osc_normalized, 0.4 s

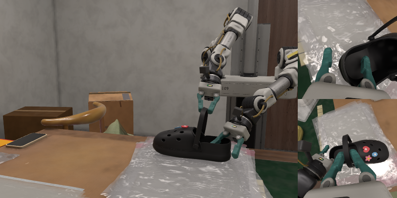R 635 -157 176, 69 -8 -72, -1 -100 9, 12. L 686 -94 61, 62 -47 -63, -58 -82 4, 72. Camera 1569 -73 376, -94 -28 -18, -29 96 0

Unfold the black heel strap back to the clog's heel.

[0.001, 0.143, -0.039, -0.304, -0.002, 0.002, 0.99, 0.000, 0.005, 0.008, 0.000, 0.000, 0.000, -1.00]
